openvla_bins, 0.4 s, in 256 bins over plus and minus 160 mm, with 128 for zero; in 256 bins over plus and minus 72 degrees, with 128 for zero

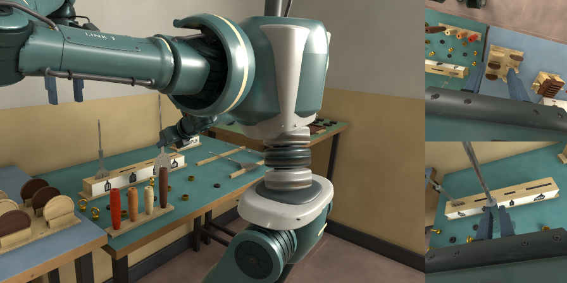R -168 8 1067, -64 35 68, 66 -20 72, 13. L -307 -93 662, -5 95 30, -66 19 -73, 42. Base. Camera 502, 4 -95 -30

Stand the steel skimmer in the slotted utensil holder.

122 127 120 131 127 132 1 128 128 128 128 128 128 98 128 128 128
